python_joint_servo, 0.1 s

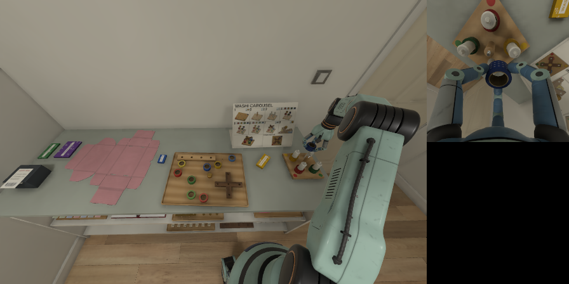R joints 40 52 63 4 62 -52, 491 -416 160, 0 1 -100, 98 18 0, 40, tips 0 -26 146, 24 14 146, -25 15 146. Torso joints 315. Base. Head -8 48. Camera 47 199 766, 67 -9 -74, -13 -99 0
arm.servo_j([0.701, 0.909, 1.098, 0.066, 1.080, -0.913])
arm.gripper.move(0.040)
arm.move_thumb(0.000, -0.026, 0.146)
arm.move_index(0.024, 0.014, 0.146)
arm.move_middle(-0.025, 0.015, 0.146)
torso.move(0.315)
base.move(0.000, 0.000, 0.000)
head.move(-0.132, 0.832)

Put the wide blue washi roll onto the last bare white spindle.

arm.servo_j([0.734, 0.997, 0.947, 0.064, 1.134, -0.915])
arm.gripper.move(0.025)
arm.move_thumb(0.000, -0.014, 0.141)
arm.move_index(0.008, 0.004, 0.139)
arm.move_middle(-0.009, 0.006, 0.139)
